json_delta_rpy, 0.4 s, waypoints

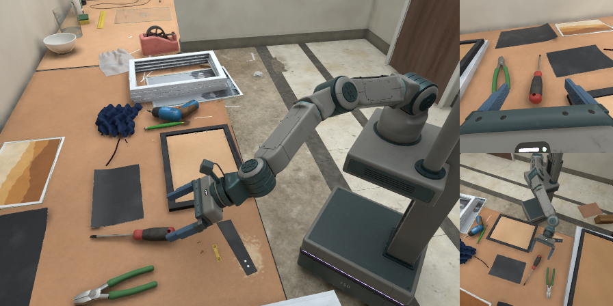R 413 810 79, 66 59 -46, 67 -75 0, 110. Camera 24 1135 703, 43 -62 -66, -82 -57 0

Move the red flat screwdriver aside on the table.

{"arm": {"position": {"x": 11.6, "y": 15.9, "z": -29.4}, "rotation": {"roll": 0.7, "pitch": -0.1, "yaw": 0.5}, "grip": 0.51}}
